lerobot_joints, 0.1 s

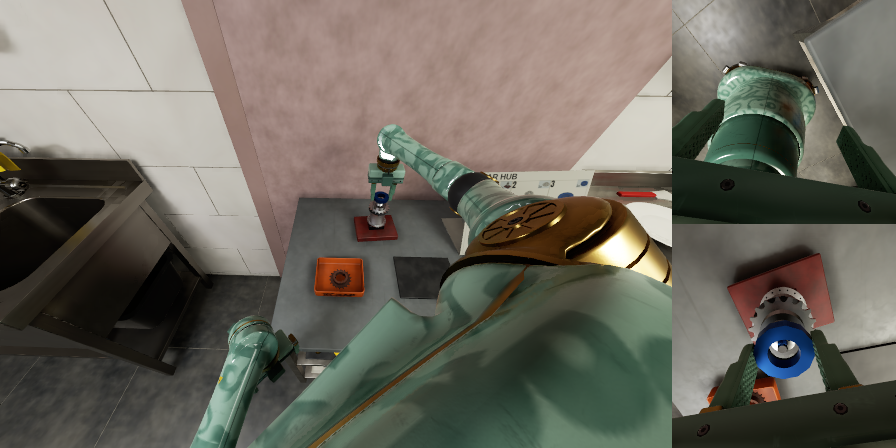R joints 35 57 -20 60 94 -110 -114, 430 -594 181, 0 1 -100, -70 -71 0, 51. L joints 15 -2 -55 91 51 -122 98, 284 -28 44, 0 0 -100, 0 -100 0, 110. Torso joints 439. Base. Camera 94 -55 696, 50 -47 -73, -69 -73 0
{"right_j1.pos": 35.5, "right_j2.pos": 56.9, "right_j3.pos": -19.6, "right_j4.pos": 60.3, "right_j5.pos": 93.9, "right_j6.pos": -110.3, "right_j7.pos": -114.4, "right_grip.pos": 47, "left_j1.pos": 14.5, "left_j2.pos": -1.6, "left_j3.pos": -55.0, "left_j4.pos": 90.7, "left_j5.pos": 50.6, "left_j6.pos": -122.1, "left_j7.pos": 97.9, "left_grip.pos": 100, "t1.pos": 439.3, "forward.pos": 0.0, "left.pos": 0.0, "turn_left.pos": 0.0}

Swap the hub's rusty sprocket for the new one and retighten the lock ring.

{"right_j1.pos": 35.1, "right_j2.pos": 56.8, "right_j3.pos": -19.6, "right_j4.pos": 60.3, "right_j5.pos": 93.5, "right_j6.pos": -109.6, "right_j7.pos": -114.5, "right_grip.pos": 38, "left_j1.pos": 14.5, "left_j2.pos": -1.6, "left_j3.pos": -55.0, "left_j4.pos": 90.7, "left_j5.pos": 50.6, "left_j6.pos": -122.1, "left_j7.pos": 97.9, "left_grip.pos": 100, "t1.pos": 439.3, "forward.pos": 0.0, "left.pos": -0.2, "turn_left.pos": 0.0}
